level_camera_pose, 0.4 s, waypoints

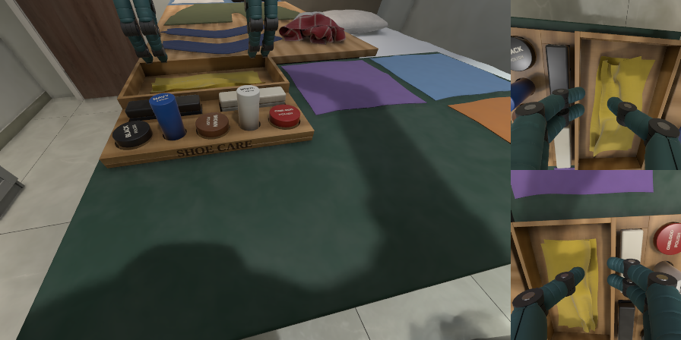R 1 104 401, -2 100 9, 21 9 -97, 27, tips 0 -22 146, 12 21 147, -12 21 147. L -168 103 369, -1 100 8, -22 -8 97, 26, tips 0 22 145, 12 -21 147, -12 -21 147. Base. Head -12 48. Camera 1009, 0 74 67, 100 0 0
R500526350498600509521509403027t500500500i500500500m500500500 L458526342499600508478492597026t500500500i500500500m500500500 B500500500 E500500

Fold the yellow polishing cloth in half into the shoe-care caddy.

R500525350498600509521509403026 L458525342499600508478492597027i500499500
